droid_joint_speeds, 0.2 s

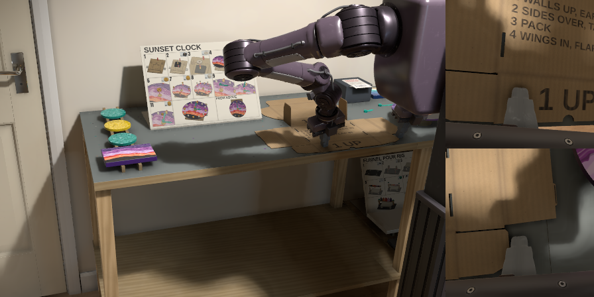R joints 65 62 -99 119 -50 -39 134, 410 -208 15, 35 4 -94, 1 -100 -4, 0. L joints 62 48 -98 118 -45 -41 143, 402 86 17, 36 -22 -91, 0 -97 24, 0. Torso joints 793. Base. Camera -998 884 695, 87 -28 -41, -30 -95 2

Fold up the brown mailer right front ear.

[0.01, -0.07, 0.03, 0.02, -0.10, -0.04, 0.11, 0.99, 0.00, 0.00, 0.00, 0.00, 0.00, 0.00, 0.00, 1.00, 0.000, 0.000, 0.000, 0.00]
